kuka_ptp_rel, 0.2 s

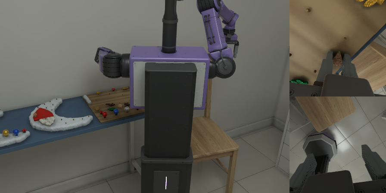R joints 160 -17 -28 108 47 -75 -15, 451 -349 344, 0 0 -100, 0 -100 0, 94. L joints 81 22 71 60 -64 -79 116, 603 162 24, 0 0 -100, 83 -56 0, 21. Torso joints 763. Base. Camera -1256 80 927, 89 2 -45, 2 -100 1

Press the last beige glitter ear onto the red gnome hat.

L: GRIP(0.0)
